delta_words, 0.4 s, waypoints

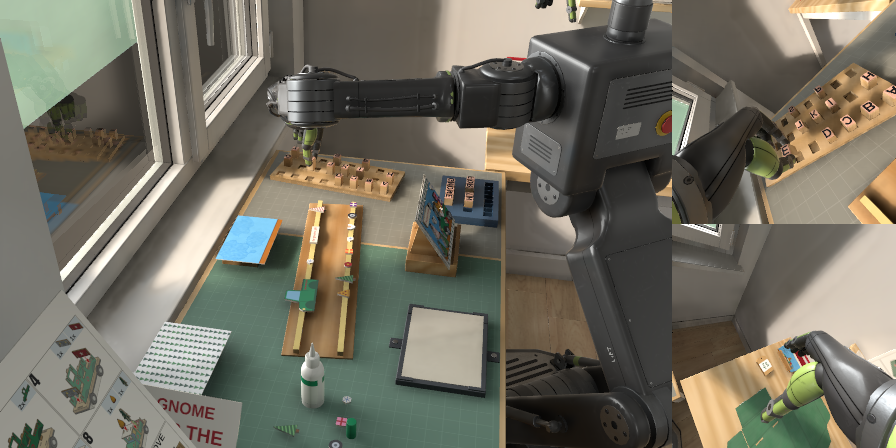R 516 489 1667, 0 100 0, -39 0 92, 96, tips 15 -12 123, 21 106 124, 4 106 125, -13 107 122, -28 104 102. L -50 785 1486, -1 100 0, -35 0 -94, 6, tips 15 -31 124, 16 -59 125, 7 -44 69, -10 -40 61, -21 -40 55. Base. Camera 853, 0 55 84, 100 -1 0

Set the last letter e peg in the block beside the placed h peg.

R right 0 tipaway 0 L right 80 up 41 near 34 cw 19 close 6t501488497i502511496m500500496r500499497l500499497 B500500500
